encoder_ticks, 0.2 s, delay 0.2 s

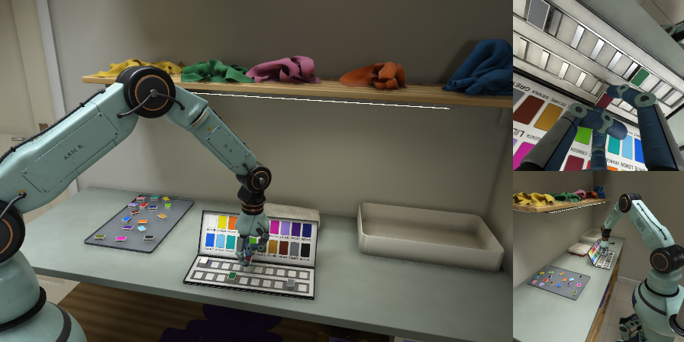R joints 44 45 88 7 42 -143, 392 -394 864, 0 0 -100, -7 100 0, 34, tips 0 28 102, 21 11 147, -20 11 147. Torso joints 289. Base. Camera -494 -592 1476, 91 20 -36, 22 -98 2
2545,2562,3047,2129,2528,425,34,0,28,102,21,11,147,-20,11,147,289,0,0,2048

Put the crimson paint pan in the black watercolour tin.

2545,2580,3048,2140,2509,420,20,0,28,102,11,10,144,-10,10,144,289,0,0,2048
